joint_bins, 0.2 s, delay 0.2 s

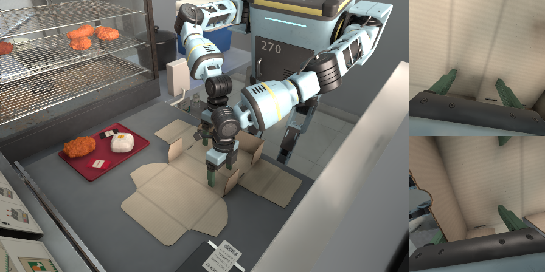R joints 110 8 -119 82 -86 61 -20, 497 -24 34, 6 1 -100, 100 4 6, 93. L joints 102 4 -119 41 -71 67 -53, 618 107 15, 0 0 -100, -100 -4 0, 90. Torso joints 476. Base. Camera 1104 442 630, -60 -51 -61, -66 75 3

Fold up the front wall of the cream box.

124 127 127 125 126 126 127 214 134 131 130 132 129 132 128 209 128 128 128 128
